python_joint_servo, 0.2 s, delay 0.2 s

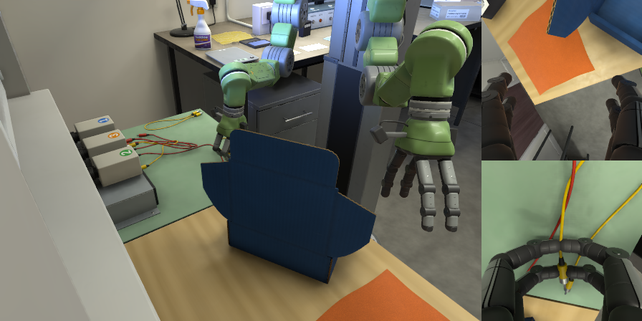R joints -30 -22 43 83 130 128 -31, 390 -40 33, 7 -5 -100, -97 -25 -5, 0, tips 19 -7 130, 18 4 131, -18 12 128, -18 -10 129. L joints 50 -26 70 83 127 138 136, 350 519 219, 22 26 -94, -48 -81 -34, 126, tips 18 74 147, 18 -74 147, -18 -74 147, -18 74 147. Torso joints 718. Base. Camera 838 744 619, -44 -71 -55, -84 54 -2
right.servo_j([-0.522, -0.379, 0.754, 1.443, 2.269, 2.231, -0.542])
right.gripper.move(0.000)
right.move_thumb(0.019, -0.007, 0.130)
right.move_index(0.018, 0.004, 0.131)
right.move_middle(-0.018, 0.012, 0.128)
right.move_ring(-0.018, -0.010, 0.129)
left.servo_j([0.871, -0.452, 1.227, 1.456, 2.224, 2.408, 2.379])
left.gripper.move(0.126)
left.move_thumb(0.018, 0.074, 0.147)
left.move_index(0.018, -0.074, 0.147)
left.move_middle(-0.018, -0.074, 0.147)
left.move_ring(-0.018, 0.074, 0.147)
torso.move(0.718)
base.move(0.000, 0.000, 0.000)

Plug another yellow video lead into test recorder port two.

right.servo_j([-0.519, -0.376, 0.753, 1.443, 2.264, 2.234, -0.526])
right.gripper.move(0.001)
right.move_thumb(0.019, 0.011, 0.115)
right.move_index(0.018, -0.023, 0.105)
right.move_middle(-0.018, -0.014, 0.109)
right.move_ring(-0.018, 0.016, 0.109)
